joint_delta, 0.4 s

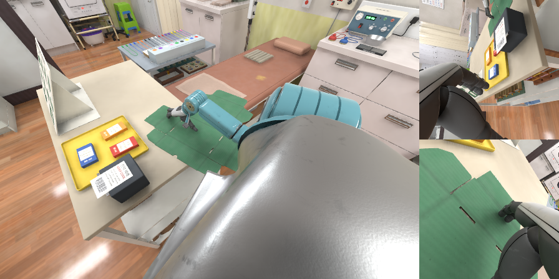R joints 9 29 15 97 26 -66 -7, 476 -471 -3, 0 -13 -99, 100 -8 1, 96, tips 15 -36 106, 21 130 107, 4 131 108. L joints 21 39 -9 131 56 -74 -46, 469 204 172, 54 5 -84, -25 96 -11, 96, tips 15 12 123, 21 -106 124, 4 -106 125. Torso joints 288. Base. Head -62 52. Camera 110 -65 556, 29 -54 -79, -88 -47 0

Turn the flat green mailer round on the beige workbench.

R360523537594613531412500t501502503i500500500m501495503 L522478413512494464497500
